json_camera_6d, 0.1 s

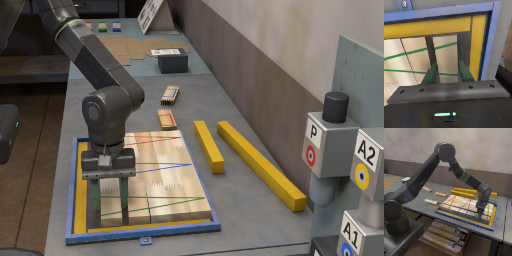R -179 163 1080, -2 91 41, -98 5 -18, 48. Base. Camera 619, 2 -91 -41
{"arm": {"position": [-0.179, 0.163, 1.080], "rotation": [0.184, 0.407, -0.894, -0.983, 0.055, -0.178], "gripper": 0.048}, "base": [0.000, 0.000, 0.000]}

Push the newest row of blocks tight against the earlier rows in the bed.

{"arm": {"position": [-0.179, 0.153, 1.076], "rotation": [0.185, 0.408, -0.894, -0.982, 0.054, -0.178], "gripper": 0.048}, "base": [0.000, 0.000, 0.000]}
